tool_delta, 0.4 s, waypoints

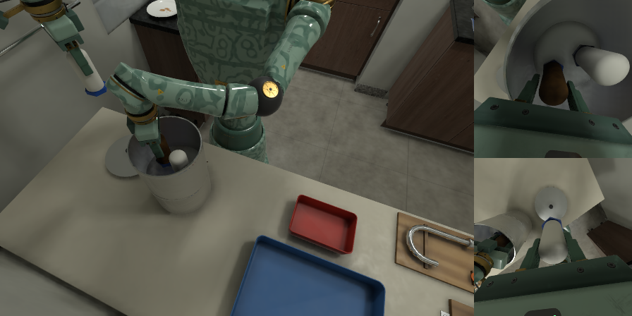R -385 381 509, -1 100 0, -68 -1 73, 45. L -217 544 380, 0 100 -1, 21 -1 -98, 52. Base. Camera 773, 0 85 53, 100 0 0

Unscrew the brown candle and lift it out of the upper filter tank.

R500500499500500500490 L500501499500500439489
